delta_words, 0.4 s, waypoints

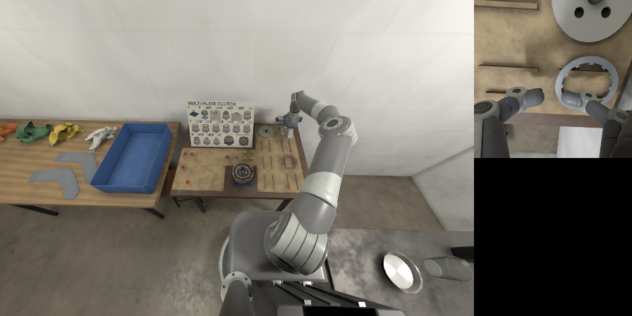R 342 837 747, 0 100 -1, 3 1 100, 24, tips 0 -25 158, 30 124 157, 0 22 160, -30 123 158. Camera 874, 0 84 55, 100 0 0

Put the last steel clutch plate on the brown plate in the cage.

R left 1 down 4 away 1 tipaway 0 open 2t500499499i500500500m500502500r500502499
